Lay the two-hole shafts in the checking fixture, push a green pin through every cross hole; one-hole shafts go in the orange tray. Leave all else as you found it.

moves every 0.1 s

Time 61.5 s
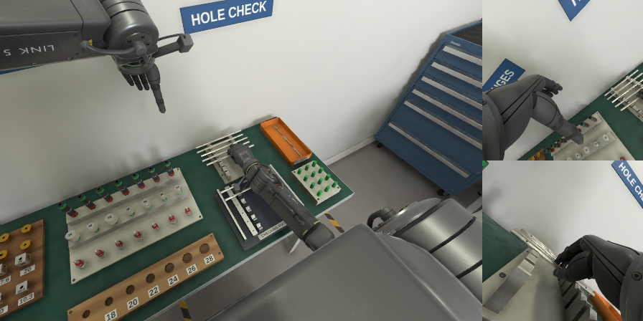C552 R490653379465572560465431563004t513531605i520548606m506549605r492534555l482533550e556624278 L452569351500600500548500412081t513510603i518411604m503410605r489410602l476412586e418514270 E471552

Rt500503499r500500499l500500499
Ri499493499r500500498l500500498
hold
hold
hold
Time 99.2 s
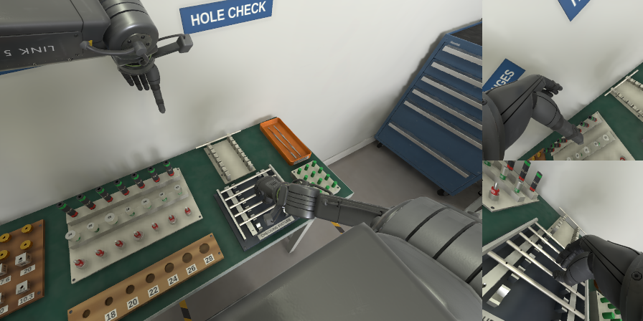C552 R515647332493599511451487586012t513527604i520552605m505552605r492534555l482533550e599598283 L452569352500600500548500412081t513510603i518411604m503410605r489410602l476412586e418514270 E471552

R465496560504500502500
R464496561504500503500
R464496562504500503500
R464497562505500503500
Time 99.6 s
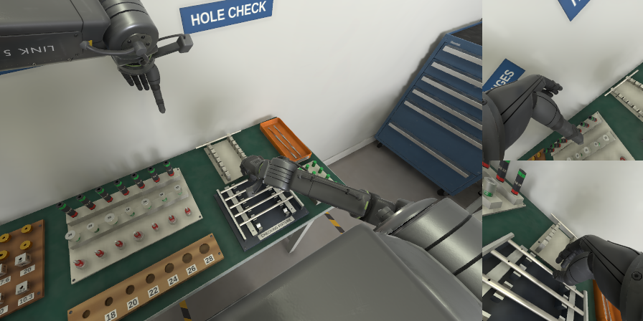C552 R503646353490598515452482586012t513527604i520552605m505552605r492534555l482533550e587605293 L452569351500600500548500412081t513510603i518411604m503410605r489410602l476412586e418514270 E471552

R464497562505500502500
R464497562505500502500
R463497562505500502500e450501536
R464498561504500502500e449497535
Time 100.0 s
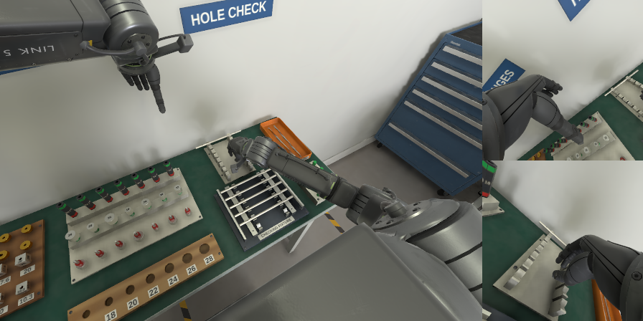C552 R492646374488597519452477585012t513527604i520552605m505552605r492534555l482533550e571608303 L452569351500600500548500412081t513510603i518411604m503410605r489410602l476412586e418514270 E471552

R465499559504500502500
R469500553504500502500
R473502546
R480503534
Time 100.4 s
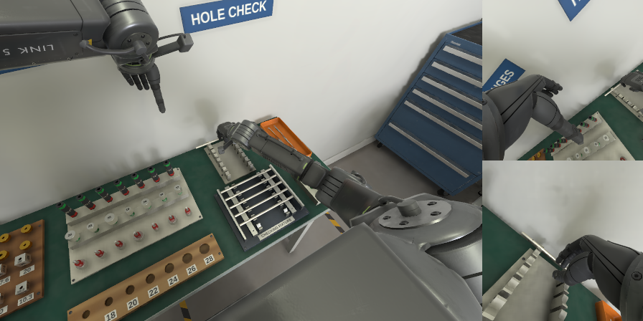C552 R482646392486596523452474584012t513527604i520552605m505552605r492534555l482533550e556606313 L452569351500600500548500412081t513510603i518411604m503410605r489410602l476412586e418514269 E471552

R486504523
hold
hold
R499499500
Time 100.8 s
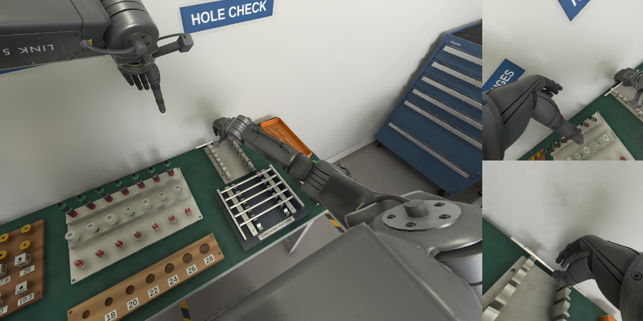C552 R478647398486596523452473584012t513527604i520552605m505552605r492534555l482533550e549604315 L452569351500600500548500412081t513510603i518411604m503410605r489410602l476412586e418514269 E471552

hold
hold
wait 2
R500501500
R499504500
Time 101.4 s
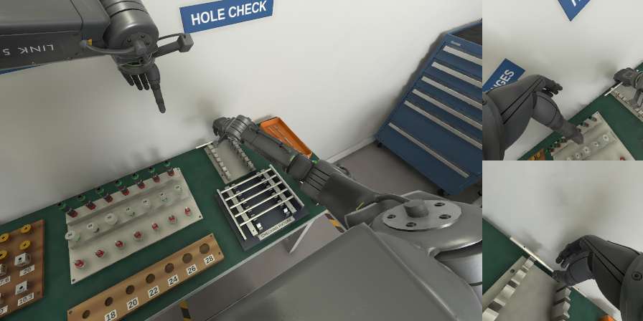C552 R478647398486596524452472584012t513527604i520552605m505552605r492534555l482533550e549604316 L452569351500600500548500412081t513510603i518411604m503410605r489410602l476412586e418514269 E471552

R499507501
R498509501
R498510502
R499510502
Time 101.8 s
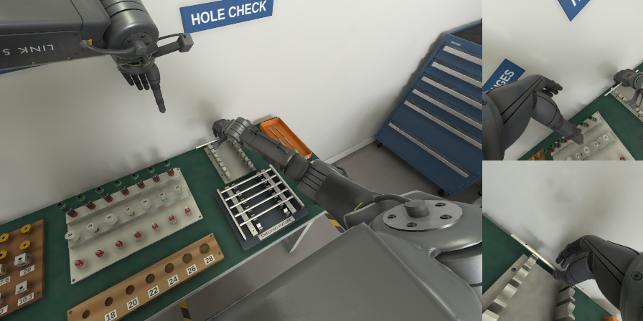C552 R477650399486596524452473584012t513527604i520552605m505552605r492534555l482533550e547604316 L452569351500600500548500412081t513510603i518411604m503410605r489410602l476412586e418514269 E471552

R499508501
R499506500
hold
hold
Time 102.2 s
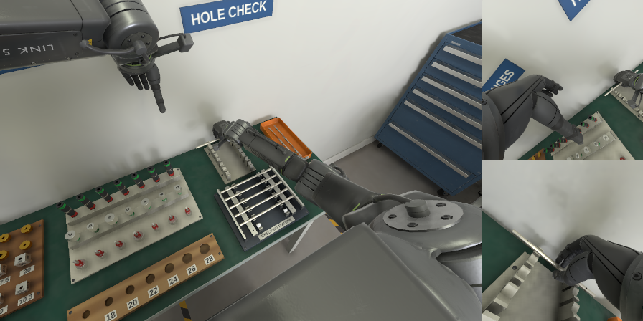C552 R477653400486596524452473584012t513527604i520552605m505552605r492534555l482533550e546604316 L452569351500600500548500412081t513510603i518411604m503410605r489410602l476412586e418514269 E471552

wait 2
Rt500505500i500496500m500496500
hold
Ri500496500m500495500
Rt499505500i500496500m500495500
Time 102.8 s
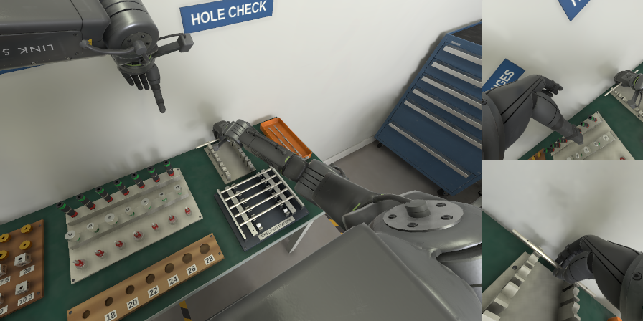C552 R477653400486596524452472584005t513531605i520549605m505548605r492534555l482533550e545604316 L452569351500600500548500412081t513510603i518411604m503410605r489410602l476412586e418514269 E471552

Rt499500500i500496500m500497500
Rt500501499i500498500m500499499
Rt501504498m500498498l501500499
Ri499500500m500498499r500500498
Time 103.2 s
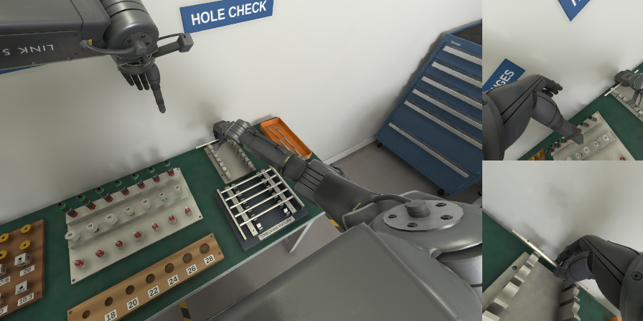C552 R477653400486596524452472584004t513531605i520547606m505547605r492534555l482533550e545604316 L452569351500600500548500412081t513510603i518411604m503410605r489410602l476412586e418514269 E471552

Ri499500499l501501498
hold
Ri500499499r500501499
Rl500500499
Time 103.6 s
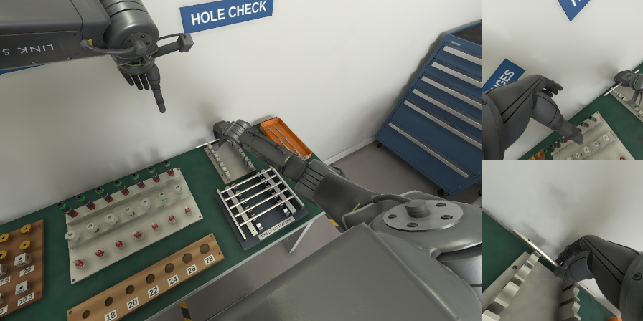C552 R477653400486596524452473584003t513532604i519548605m505547606r492534553l483534548e545604316 L452569351500600500548500412081t513510603i518411604m503410605r489410602l476412586e418514269 E471552

R500498498
R500496498
R501493497
R502488495
R506485487
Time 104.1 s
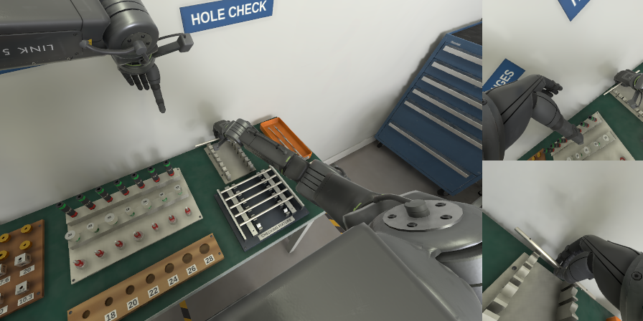C552 R478651399486596524452472583003t513532604i520548605m505547605r492535553l482533547e547604315 L452569351500600500548500412081t513510603i518411604m503410605r489410602l476412586e418514269 E471552

R513483476
R520486463499500500500
R527490451
R531495443498500499500e551508473
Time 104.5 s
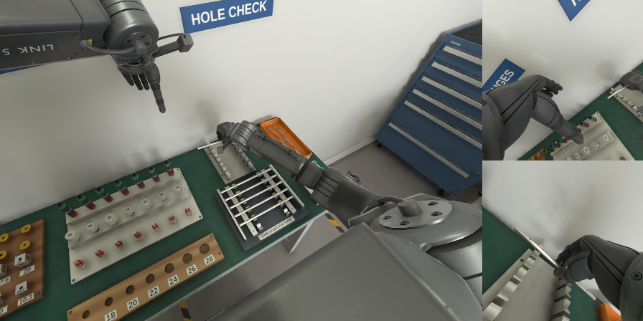C552 R483647390486596523452473584003t513532604i520548605m505547605r492535553l482533547e557607311 L452569351500600500548500412081t513510603i518411604m503410605r489410602l476412586e418514269 E471552

R533497439
R534499437
R534499437
R534500437498500499500t499503500r500500499
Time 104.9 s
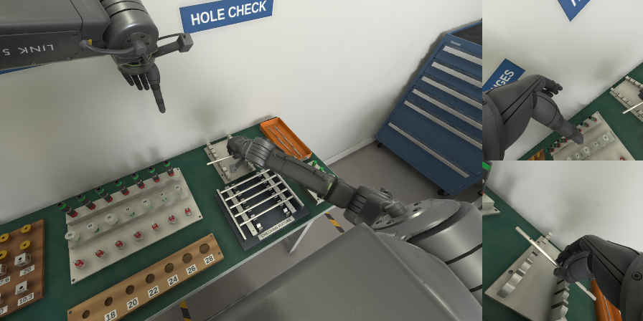C552 R494647371487597523452474584003t513532604i520548605m505547605r492535553l482533547e574609300 L452569351500600500548500412081t513510603i518411604m503410605r489410602l476412586e418514270 E471552

R534500437
R534500437
R534500437e545483464
R534499437498499499500e543479464
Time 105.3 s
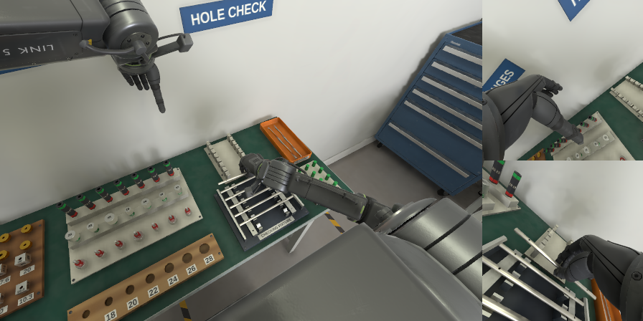C552 R504647352487597521452475584003t513532605i520548605m505547605r492534552l482533547e589606288 L452569351500600500548500412081t513510603i518411604m503410605r489410602l476412586e418514270 E471552

R534499437e541475464
R534500437e538474461
R533501438499500499500e535472459
R531503442499500499500
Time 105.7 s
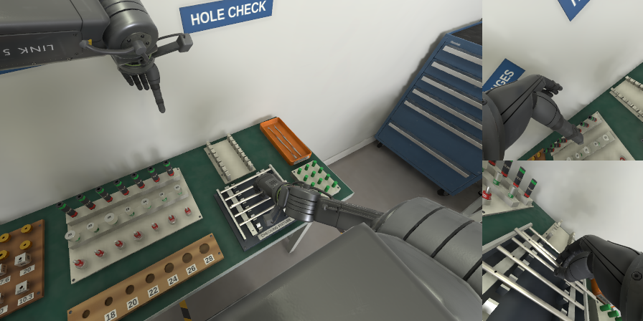C552 R515647332488597520452477584003t513532605i520548605m505547605r492534552l482533547e602598276 L452569351500600500548500412081t513510603i518411604m503410605r489410602l476412586e418514270 E471552

R527507449
R521510461499500499500
R514511473
R508508485
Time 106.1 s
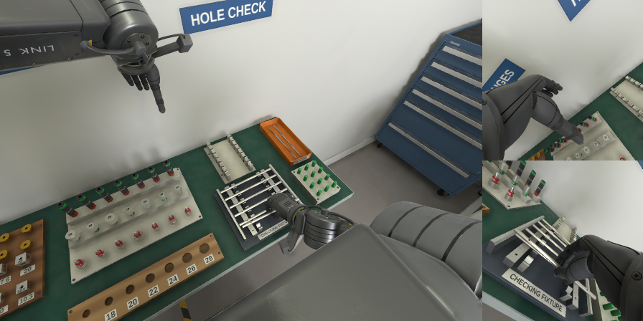C552 R523649319488597519452478585003t513532605i520548605m505547605r492534552l482533547e607592264 L452569352500600500548500412081t513510603i518411604m503410605r489410602l476412586e417514270 E471552

hold
R501502496t501503499
hold
hold
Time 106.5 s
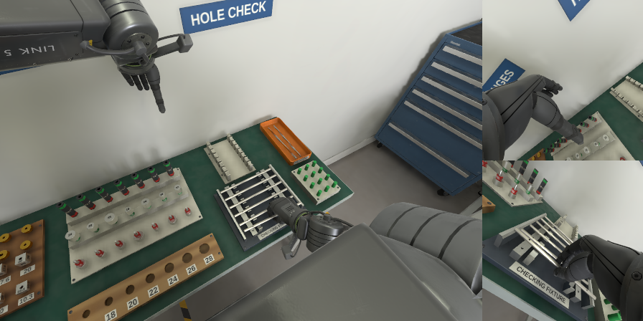C552 R524651317489598519452478585003t513532605i520548605m505547605r492534552l482533547e608592262 L452569352500600500548500412081t513510603i518411604m503410605r489410602l476412586e418514270 E471552

hold
R500500499498499499500
R500501500496499498500
R499504500494498496500
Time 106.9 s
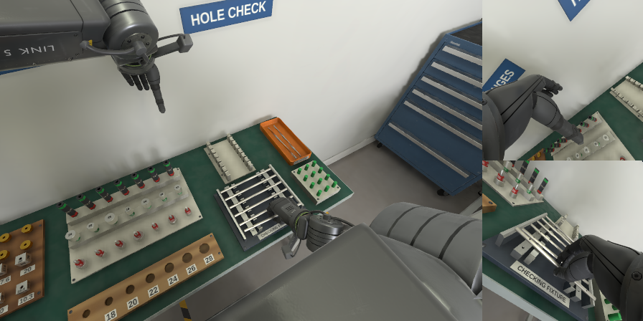C552 R524651317489598517451480585003t513532605i520548605m505547605r492534552l482533547e608592264 L452569352500600500548500412081t513510603i518411604m503410605r489410602l476412586e418514270 E471552

R499506500493497496500
R499507500494497496500
R499507499
R500505499498499498500
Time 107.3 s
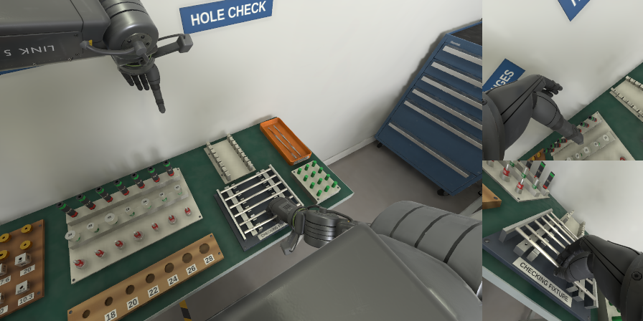C552 R524653317493599511448487584003t513532605i520548605m505547605r492534552l482533547e608591269 L452569352500600500548500412081t513510603i518411604m503410605r489410602l476412586e418514270 E471552

R500503499
R500501499
hold
hold
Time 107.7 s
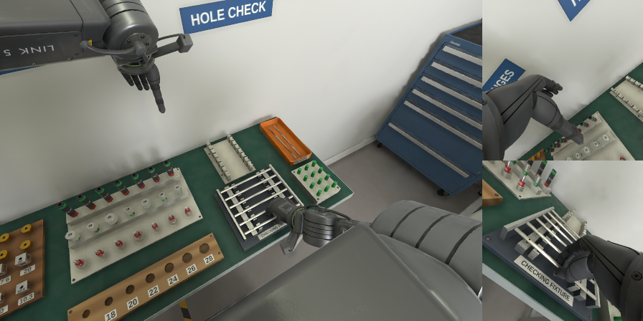C552 R524654317494599510447489584003t513532605i520548605m505547605r492534552l482533547e607591270 L452569352500600500548500412081t513510603i518411604m503410605r489410602l476412586e418514270 E471552

hold
Rt500502499i500499500m500499499
Rt500499500i500500501m500499500
Ri500501500m500501500
Rt500498500i500502499m500502500
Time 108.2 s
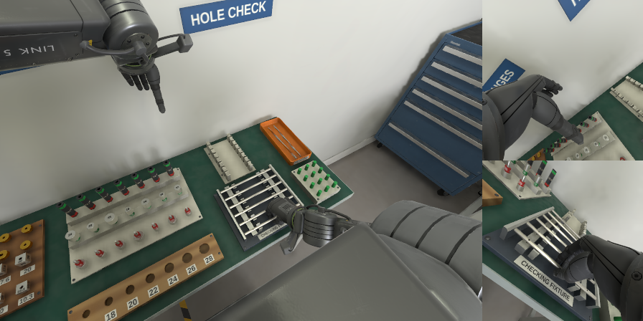C552 R524654317494599510447489584005t513531605i520548606m505547606r492534552l482533547e607591270 L452569352500600500548500412081t513510603i518411604m503410605r489410602l476412586e418514270 E471552

Rt500498500i500503499m500503500
Rt500497500i500504500m500503500
Rt500496500m500504500
Rt500497500i500501501r500500502l500500501
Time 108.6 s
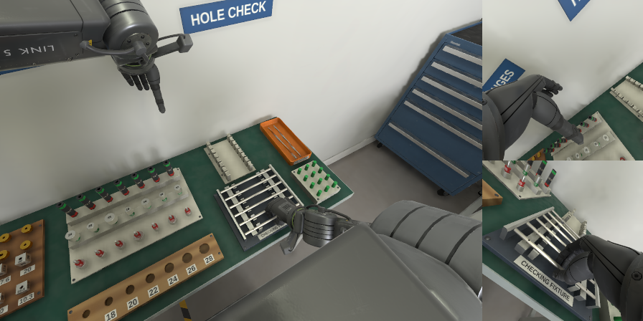C552 R524654317494599510447489584011t513528605i520552605m505551605r492534552l482533547e607591270 L452569352500600500548500412081t513510603i518411604m503410605r489410602l476412586e418514270 E471552

hold
Rr500499502
Rr500500502l500500501
Rm500499500l500500501
R499498498r500500501l500500501
R500496498l500500501
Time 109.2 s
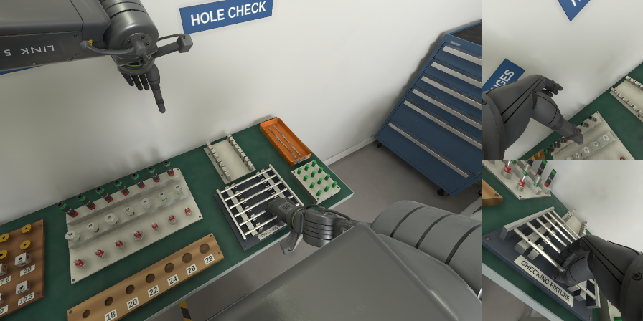C552 R524654317494599510447489584014t513526605i520552606m505552605r492534555l482533549e607591270 L452569352500600500548500412081t513510603i518411604m503410605r489410602l476412586e418514270 E471552

R500491498
R499484499
R499480500
R499481501
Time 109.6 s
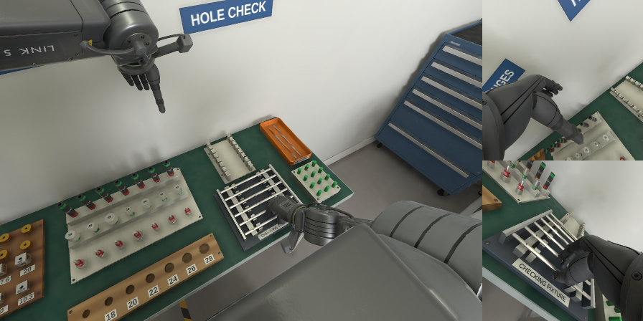C552 R524650317494599510447488584013t513526605i520552606m505552605r492534555l482533550e608590271 L452569352500600500548500412081t513510603i518411604m503410605r489410602l476412586e418514270 E471552

R499486500
hold
hold
hold
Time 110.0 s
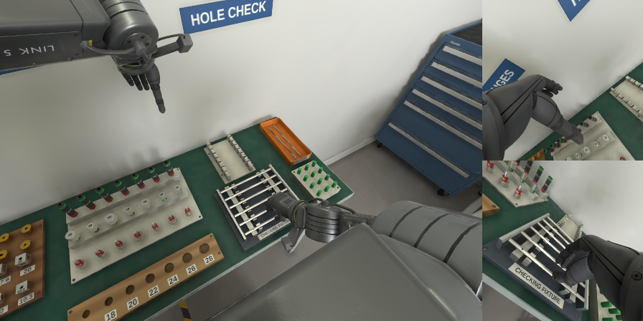C552 R524647318494599510447489584013t513526605i520552606m505552605r492534555l482533550e609588272 L452569352500600500548500412081t513510603i518411604m503410605r489410602l476412586e418514270 E471552

hold
R500498499
R500494499e501493504 L499495498e500496501
R500487499e501486504 L499487498e500489501
R499477499e501478504 L500477498e501480500
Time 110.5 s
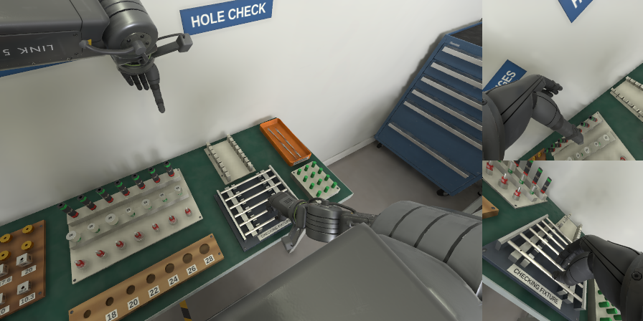C552 R524647318494599510447489584013t513526605i520552606m505552605r492534555l482533550e609588273 L452569351500600500548500412081t513510603i518411604m503410605r489410602l476412586e417515270 E471552

R499469499e501472503 L500469498e501474500
R499466499e501469503 L500466498e501471500
R500467498e501468502 L499466498e501470500
R500469498e500470501 L499469499e501471501
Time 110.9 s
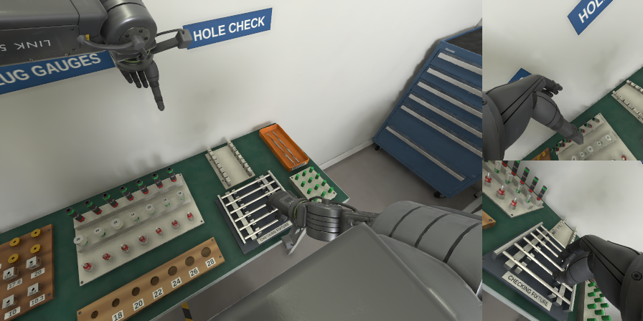C552 R523645318494599510447488584013t513526605i520552606m505552605r492534555l482533550e610588274 L452567351500600500548500412081t513510603i518411604m503410605r489410602l476412586e418515270 E471552

R500471499e500471500 L499471499e501472501
R500475499e499474499 L500475499e500474502
R500483499e498481498 L500483498e500480502
hold
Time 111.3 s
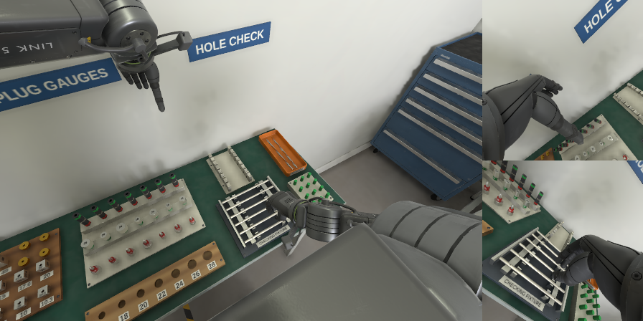C552 R524647318494599510447489584013t513526605i520552606m505552605r492534555l482533550e609588273 L452569352500600500548500412081t513510603i518411604m503410605r489410602l476412586e418514270 E471552

hold
hold
R499499499
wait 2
R506502502i500501500m500501500
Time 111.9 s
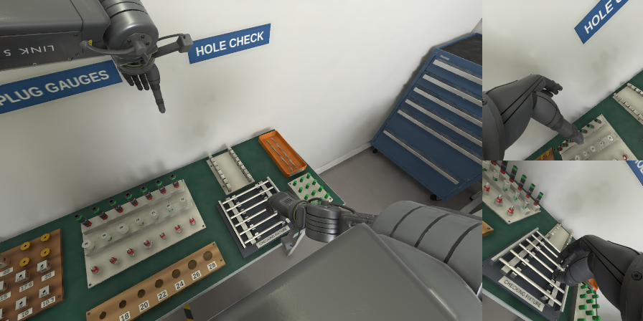C552 R523647318494599510447489584013t513526605i520552606m505552605r492534555l482533550e609588273 L452569352500600500548500412081t513510603i518411604m503410605r489410602l476412586e418514270 E471552

R514506506
R529513513499501500500
R542519520498501499500
R552523526498502499500
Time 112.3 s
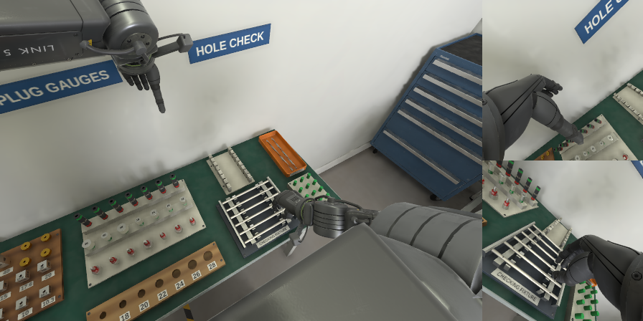C552 R531650321494599509448489585014t513526605i520553606m505553605r492534555l482533550e612582274 L452569352500600500548500412081t513510603i518411604m503410605r489410602l476412586e418514270 E471552

R558525529498502498500
R559526530499502498500e507476508
R559526529499502498500e505481508
R554524527499502498500
